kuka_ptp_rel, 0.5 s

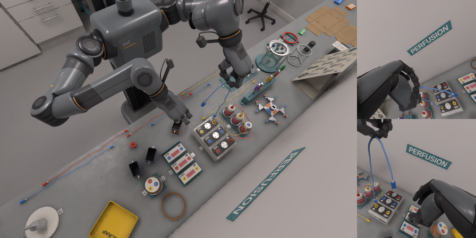R joints 68 71 -41 130 74 -80 79, 534 -84 1190, 0 31 -95, 100 0 0, 32, tips 16 23 124, 26 71 125, 6 71 124, -13 40 66. L joints 100 56 -56 102 77 -103 73, 581 78 1304, 0 0 -100, -99 -15 0, 0, tips 17 -36 107, 24 -49 109, 6 -45 65, -13 -42 58. Torso joints 664. Base. Camera 723 -299 1780, -27 29 -92, 63 77 6

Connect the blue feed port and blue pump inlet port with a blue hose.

R: PTP_REL {A1 8.58, A2 -10.16, A3 -4.02, A4 -12.48, A5 5.05, A6 -4.40, A7 -13.67}
R: GRIP(32.3)
L: PTP_REL {A1 -0.09, A2 0.17, A3 0.07, A4 0.08, A5 0.03, A6 0.03, A7 -0.08}
